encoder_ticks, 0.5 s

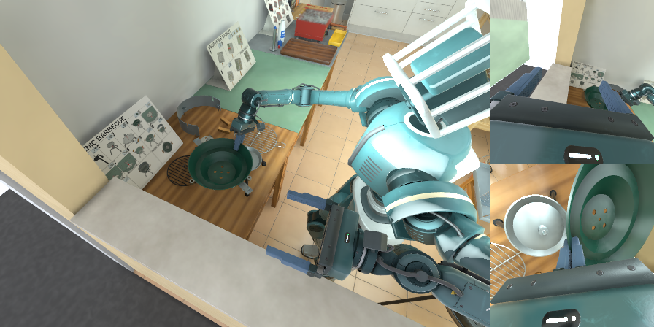R joints 59 35 -48 92 -109 86 -106, 552 -138 218, 23 38 -89, 46 77 45, 3. L joints 57 126 -37 141 66 -8 -125, 395 321 530, 95 -30 -7, -30 -95 1, 110. Torso joints 501. Base. Camera 446 516 941, 7 -62 -78, -99 -11 0
2722,2449,1500,3092,812,3024,845,3,2698,3477,1626,3649,2803,1955,628,110,501,0,0,2048

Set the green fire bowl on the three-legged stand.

2716,2455,1507,3099,817,3015,842,0,2701,3477,1627,3651,2803,1953,630,110,501,6,32,1998
